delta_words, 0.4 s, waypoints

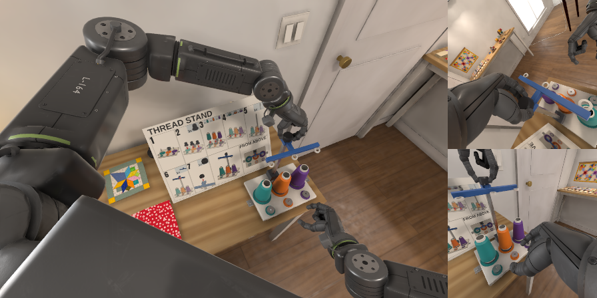R 230 583 170, -51 76 41, 62 0 78, 24, tips 12 13 104, 12 64 105, 5 36 63, -8 34 55, -18 33 50. L 184 470 362, -3 100 1, -100 -3 4, 23, tips 14 -22 104, 19 -57 105, 5 -58 105, -8 -34 49, -18 -33 44. Base. Head 23 56. Camera 741, 0 83 56, 100 0 0

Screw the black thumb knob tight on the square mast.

R right 0 tipaway 0 open 1t500500500i500500500m500500500r500500500l500500500 L right 2 up 1 tipnear 1 cw 49 tipright 2 close 15t499497499i500502500m500502500r500500500l500500500 B500500500
